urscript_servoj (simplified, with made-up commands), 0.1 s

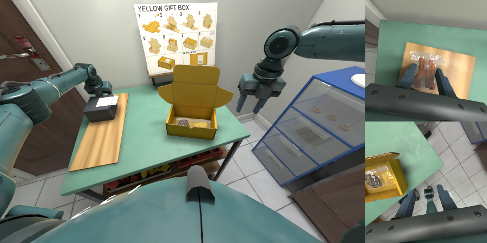R joints 118 41 -115 101 110 -81 55, 462 -192 924, 0 0 -100, -3 -100 0, 50. L joints 81 42 -90 34 84 -61 12, 653 510 784, 33 16 -93, 30 -95 -5, 45. Torso joints 288. Base. Head 6 47. Camera 108 8 1215, 68 7 -73, 10 -100 0
right: servoj([2.0622, 0.7221, -2.0061, 1.7584, 1.9162, -1.4135, 0.9606])
right: rq_move(140)
left: servoj([1.4125, 0.7244, -1.5721, 0.5969, 1.4647, -1.0581, 0.2045])
left: rq_move(151)
set_torso([0.288])
set_base([0.000, 0.000, 0.0000])
set_head([0.0998, 0.8217])

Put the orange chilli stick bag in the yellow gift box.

left: servoj([1.4133, 0.7230, -1.5732, 0.5960, 1.4631, -1.0596, 0.2044])
